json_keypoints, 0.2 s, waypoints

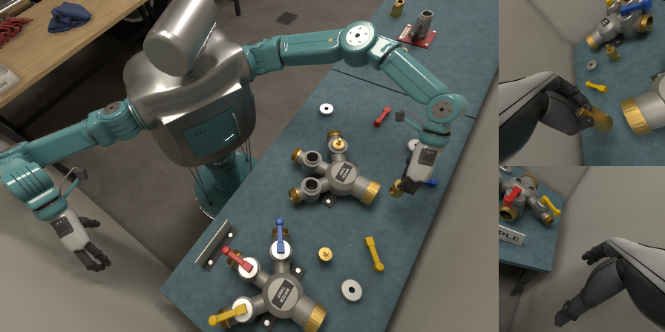R 403 -411 241, 0 0 -100, 100 0 0, 96, tips 15 -12 123, 21 106 124, 4 106 125. L 647 386 168, 1 0 -100, -67 74 0, 6, tips 15 -35 124, 24 -57 125, 6 -55 125. Base. Camera 767 -75 878, -49 14 -86, 47 88 -12
{"right": {"points": [403.8, -410.9, 361.3, 345.4, -410.7, 241.5, 461.4, -410.9, 241.0], "thumb": [15.0, -12.0, 123.1], "index": [21.2, 105.6, 124.2], "middle": [4.0, 106.3, 125.3]}, "left": {"points": [645.7, 386.3, 288.0, 637.8, 396.0, 168.0, 655.4, 376.8, 168.1], "thumb": [15.4, -34.8, 123.8], "index": [23.8, -56.7, 125.5], "middle": [6.0, -54.9, 124.9]}, "base": [0.0, 0.0, 0.000]}

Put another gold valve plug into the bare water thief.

{"right": {"points": [403.3, -410.8, 361.3, 344.9, -410.5, 241.5, 460.9, -410.8, 241.1]}, "left": {"points": [616.2, 370.4, 342.0, 611.1, 378.4, 221.9, 623.3, 362.6, 222.0], "thumb": [16.5, -49.6, 118.8], "index": [22.0, -48.0, 122.3], "middle": [5.7, -48.1, 121.7]}, "base": [0.0, -0.2, 0.000]}
